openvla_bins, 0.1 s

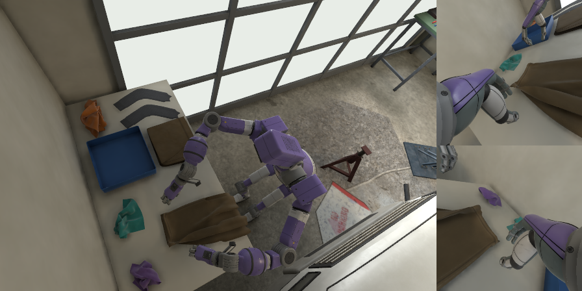R -250 291 1343, -21 51 83, -65 56 -51, 41, tips 15 19 124, 21 75 125, 4 75 125, -13 75 122. L -92 534 1231, -28 41 87, 91 39 11, 41, tips 15 -19 124, 21 -75 125, 4 -75 126, -13 -76 121. Base. Camera 1469, 15 -46 -87

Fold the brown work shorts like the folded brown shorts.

136 122 133 130 125 121 109 128 128 128 128 128 128 128 128 128 128 128 128 142 131 129 124 136 137 111 128 128 128 128 128 128 128 128 128 128 128 128 128 128 128
